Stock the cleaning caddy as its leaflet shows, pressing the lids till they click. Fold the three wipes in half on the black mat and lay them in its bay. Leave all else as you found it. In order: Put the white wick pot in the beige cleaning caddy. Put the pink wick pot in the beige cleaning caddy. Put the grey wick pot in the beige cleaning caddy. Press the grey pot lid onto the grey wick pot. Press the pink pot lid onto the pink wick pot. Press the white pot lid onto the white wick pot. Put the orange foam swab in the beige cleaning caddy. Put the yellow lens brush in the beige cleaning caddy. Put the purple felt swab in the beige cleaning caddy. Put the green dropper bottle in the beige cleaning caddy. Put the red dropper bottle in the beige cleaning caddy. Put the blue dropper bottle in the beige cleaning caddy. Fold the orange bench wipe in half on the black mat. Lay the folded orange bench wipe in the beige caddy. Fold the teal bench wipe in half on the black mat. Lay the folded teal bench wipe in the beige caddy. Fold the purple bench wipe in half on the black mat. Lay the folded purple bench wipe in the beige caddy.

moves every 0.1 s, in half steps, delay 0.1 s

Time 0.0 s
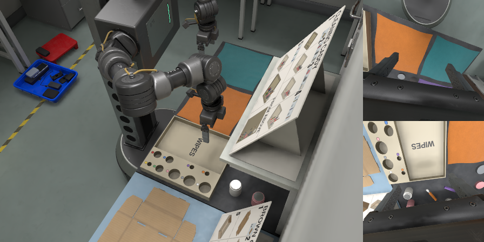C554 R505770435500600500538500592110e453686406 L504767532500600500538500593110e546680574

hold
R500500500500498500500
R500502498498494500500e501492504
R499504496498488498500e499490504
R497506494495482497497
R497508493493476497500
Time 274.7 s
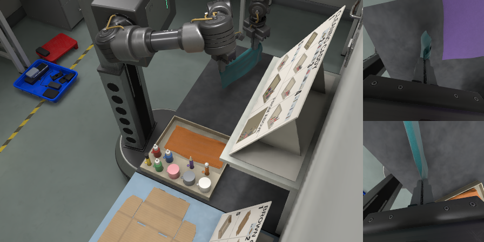C554 R517777512500600500562500422002e511684460 L555777542500600500562500422003e554682601

L498498498 B500500422
R497500496 B500500421
R498498498500502500500 B500500418
B500500418
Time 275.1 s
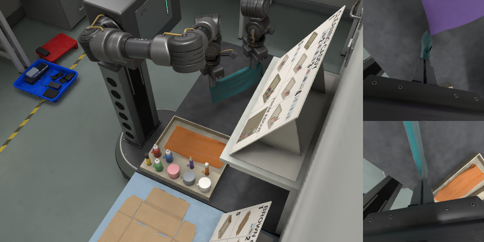C554 R506777492500600500542500409002e488684443 L549777513500600500542500409003e562682571

B500500419
L500500500 B500500421
B500500426
B500500430
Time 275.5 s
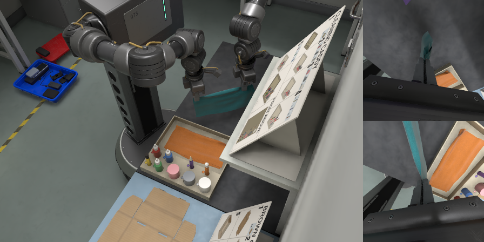C554 R489777475500600500519500402002e460684431 L537777484500600500519500402003e563682537

R500500502 B500500436
B500500442
B500500449
B500500458
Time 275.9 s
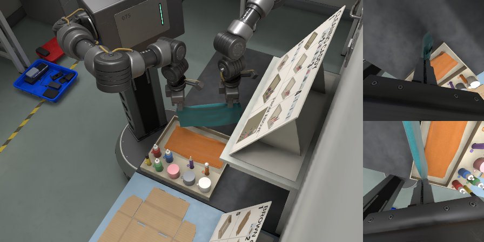C554 R473777465500600500500500400002e435684427 L522777465500600500500500400003e557682511

B500500467
L503500504 B500500477
R502500502 B500500486
R503500504500498500500
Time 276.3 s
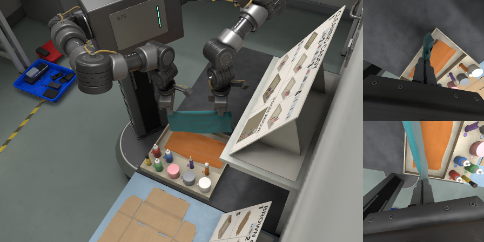C554 R465777461500600500491500400002e422684427 L514777457500600500491500400003e552682497

R502500502 L502498502
hold
hold
hold
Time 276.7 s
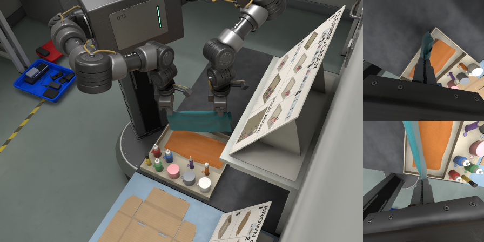C554 R465777461500600500492500400002e421684427 L514777457500600500491500400003e552682497

hold
hold
hold
hold
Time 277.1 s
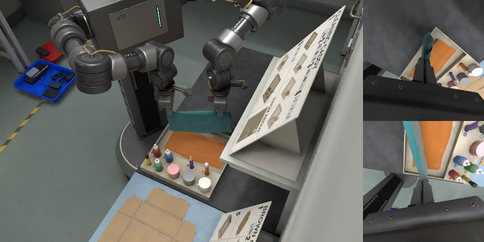C554 R465777461500600500492500400002e421684427 L514777457500600500491500400003e552682497

hold
R498500498500502500500 L496500491500504500500
R495500495500504500500 L490500480500508500500
R492500491500508500500 L485502466500512500500
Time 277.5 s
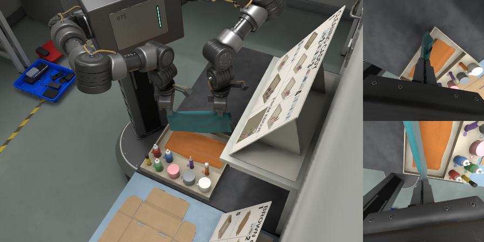C554 R465777461500600500491500400002e421684427 L513777456500600500489500401003e552682496

R491500487500510500500 L482502459500514500500
R489500486500512500500 L479502457500514500500
R487500484500514500500 L479500457500514500500
R484502481500516500500 L482502459498514500500
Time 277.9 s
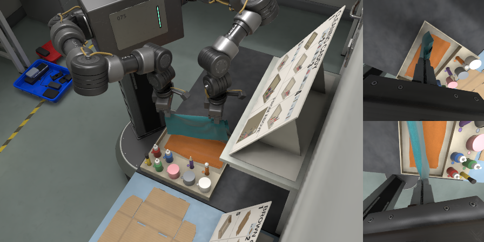C554 R463777458500600500484500401002e419684425 L510778447500600500480500402003e546683491

R484502479500518500500 L482502459498514498500
R486504478500520500500 L482504461500514498500
R486506478500518500500 L483504463500514500500
R488508478500518500500 L485506464500514500500
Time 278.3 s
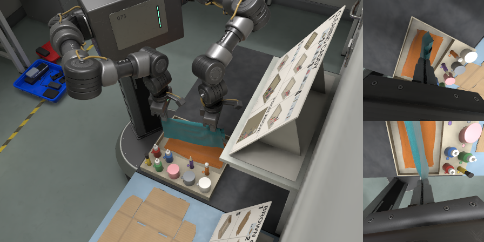C554 R460778454500600500471500404002e414685423 L506778439500600500471500404003e538684486

R488508480500516500500 L485506466500514500500
R491508483500516500500 L485506466500512500500
R491510485500514500500 L483508467498512500500
R493512485500512500500 L486510470498512500500
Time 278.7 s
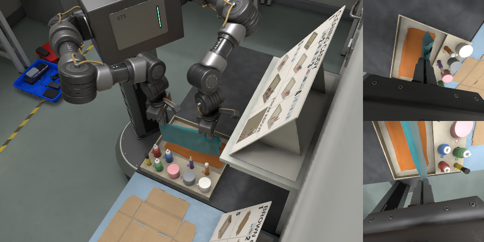C554 R458780450500600500460500408002e410687421 L503779432500600500462500408003e531685482

R493514487500508500500 L486512472500510500500
R494514491500506500500 L487512476500508500500
R495514493500506500500 L488514478498506500500
R495512493 L490516482498506500500
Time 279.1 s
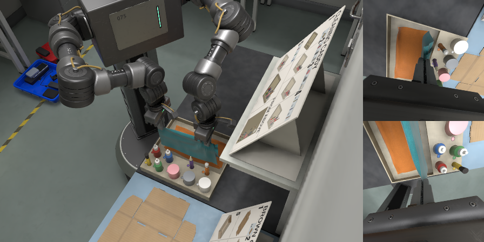C554 R457783447500600500455500411002e408689419 L500782426500600500456500410003e525688479

R497508494500504500500 L493514485500506500500
R499504496 L496508491
L497502496
hold
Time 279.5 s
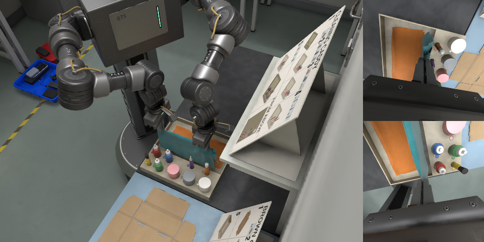C554 R456784446500600500453500412002e407691419 L499784423500600500453500412003e521691477

hold
hold
hold
R498500500
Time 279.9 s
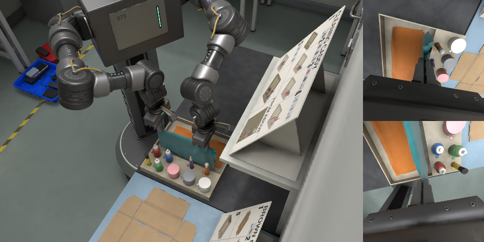C554 R456784446500600500453500412002e407691419 L499784423500600500453500412003e521691477

hold
hold
hold
hold
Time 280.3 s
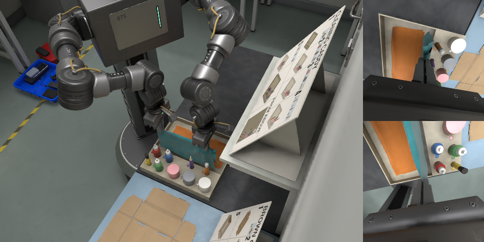C554 R456784446500600500453500412002e407691419 L499784423500600500453500412003e521691477

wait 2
R500508500 L500508500
R500518502 L500518502
R503526506 L503528506
R506530509 L506530509
R509532517 L509530517
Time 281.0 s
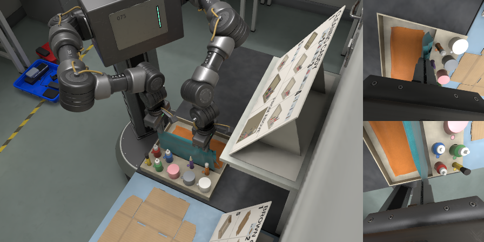C554 R456787446500600500453500412002e408693419 L499788424500600500453500412003e521693476

R513532524 L513532524
R514532528 L516532528
R516532528 L516532528
R516532528 L516532528
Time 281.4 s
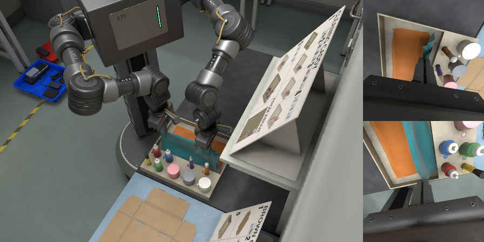C554 R458794451500600500453500412002e413699420 L501794428500600500453500412003e526696478

R514532528 L514532528
R514530528 L514530528
R514530528 L516530528
R513528526 L515530526
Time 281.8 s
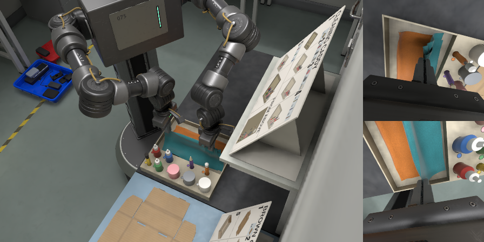C554 R461801456500600500453500412002e419705422 L504801434500600500453500412003e532700480

R515528526 L513528526
R515528526 L515526526
R514528528 L514528528
R513526526 L513528526
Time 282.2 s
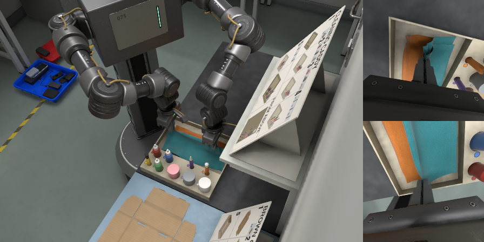C554 R464807462500600500453500412002e425710425 L507807439500600500453500412003e537704482

R513526526 L513526524
R510522520 L512522522
R507518517 L509518517
R504510509 L504508509
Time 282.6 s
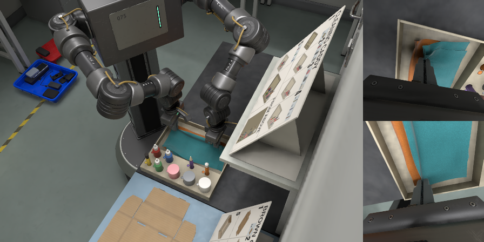C554 R467812467500600500453500412002e429715428 L510812444500600500453500412003e541707484

L501502504
hold
hold
R500500502500500500510 L502500502500500500510
R503500504500500500509 L502500502500500500508
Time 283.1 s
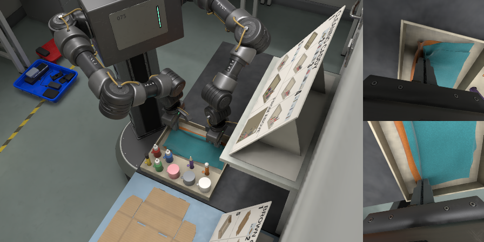C554 R467813468500600500453500412002e430716429 L510813445500600500453500412003e542708484

R503498506 L503498506
R504496509 L504498509500500500509
R507496513500500500503 L507496513
R509496515 L507494515
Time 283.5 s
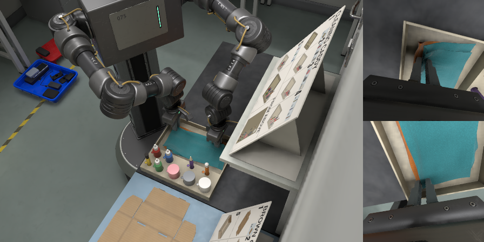C554 R468813469500600500453500412011e431716430 L511813446500600500453500412011e543708485

R509494515 L507494515
R507492513 L507492513
R503486507 L503486507
R500478502 L500478502
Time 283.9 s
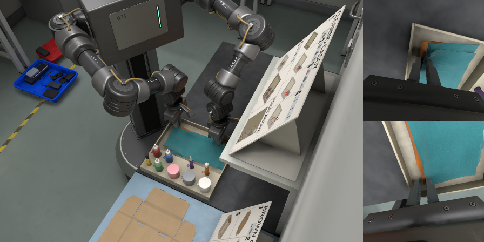C554 R470812472500600500453500412014e433716431 L513812449500600500453500412014e545706487

R497470496 L497470496
R494464491 L495464493
R496468489 L500468498
R500472488 L504476509
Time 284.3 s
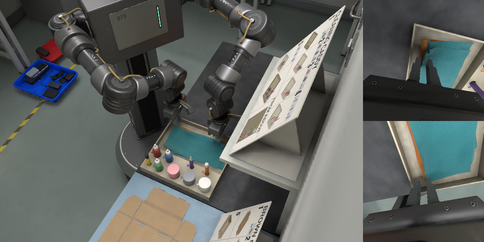C554 R469807471500600500453500412014e433712430 L512806449500600500453500412014e546702487

R501478485500492500500 L510478518500494500500
R503482483500484500500 L511480524500486500500
R502490481500476500500 L513488526500476500500
R502496479500470500500 L514496528500470500500
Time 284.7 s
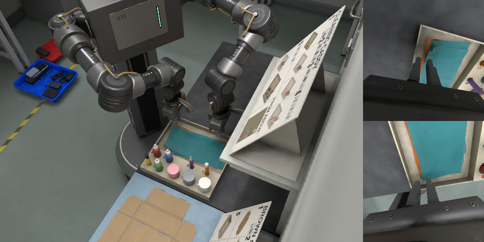C554 R469802468501600500458500409014e431707429 L514802452500600500457500410014e549699490

R502498479500466500500 L514500528502466500500
R502498479500464500500 L514500528502464500500e517498515
R502500479498464500500 L512500528500464500500
R502500477498464500500 L514498530500464500500
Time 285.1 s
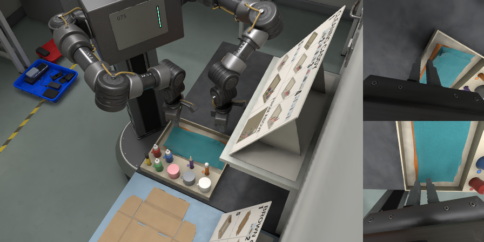C554 R470801464500600500480501402014e429706428 L516801457500600500479500402014e553699493

R502498479500466500500 L514498530500464500500
R502498481500468500500 L514498528500466500500
R501500484500472500500 L510500522500472500500
R501500485500476500500 L508500519500478500500
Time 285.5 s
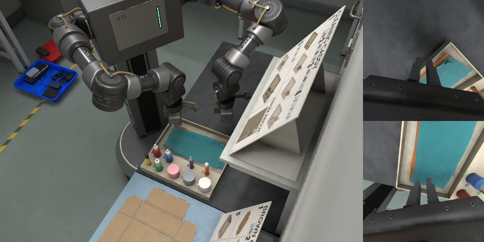C554 R471801460500600500504500400014e428704427 L519801463500600500504500400014e558700498

R500500490500484500500e498490498 L505500513500484500500
R501500494500490500500 L504500509500488500500
hold
R500500500500498500500
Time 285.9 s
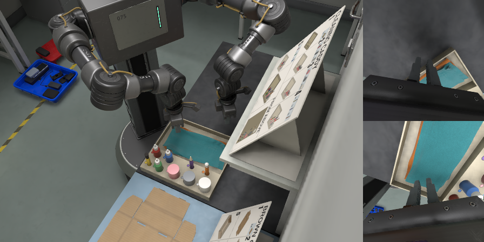C554 R471801458500600500517500401014e427702427 L520801466500600499517499402014e561700500

hold
hold
hold
hold
B500500505
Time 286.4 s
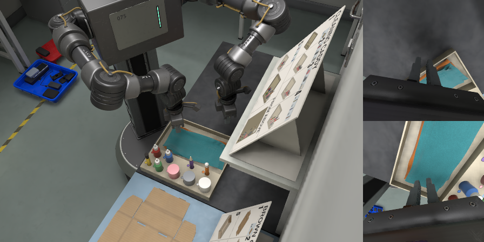C554 R471801458500600500518500402014e427702427 L521801466500600500518500402014e561700500

B500500514
R500500500 B500500526
L503500504 B500500536
B500500546
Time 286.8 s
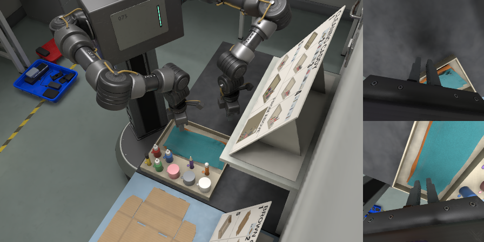C554 R475801460500600500523500403014e432702427 L525801471500600500523500403014e563700505

R502500502 B500500554
B500500561
L500498502 B500500568
R500498502 B500500573
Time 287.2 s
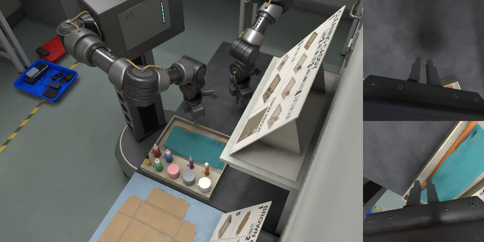C554 R491801469500600500539500408014e452703429 L537801489500600500539500408014e568700527

B500500577
B500500580
R500500502 B500500581
B500500580
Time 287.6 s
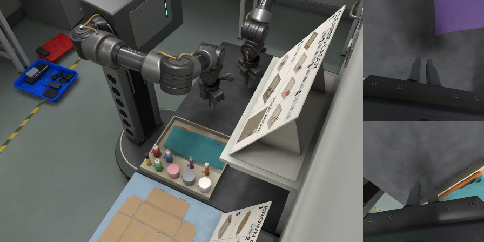C554 R508801487500600500559500419014e479702438 L549801517500600500559500419014e570700560

B500500579
B500500575
B500500570
B500500566
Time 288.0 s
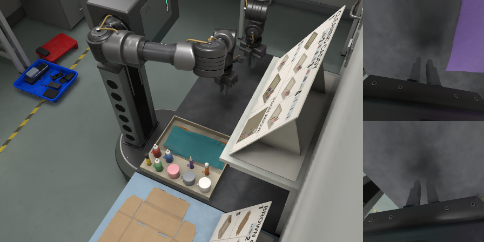C554 R521801507500600500576500435014e504702454 L553801546500600500576500435014e564700594

B500500558
B500500549
R499500496 L500500498 B500500541
B500500530
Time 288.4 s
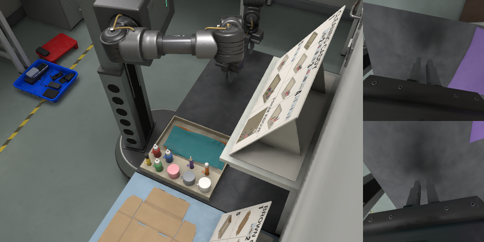C554 R527801524500600500586500449014e520702469 L553801567500600500586500449014e555700618

L499500496 B500500520
B500500510
R499500496
hold
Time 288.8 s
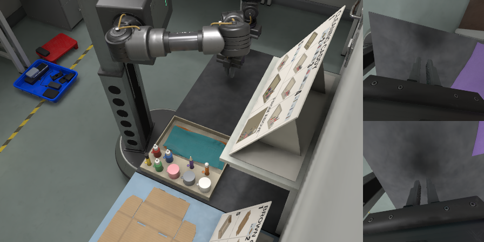C554 R528801529500600500589500454014e525702475 L552801574500600500589500453014e550700626

L500500498
hold
hold
R510502498 L510502498
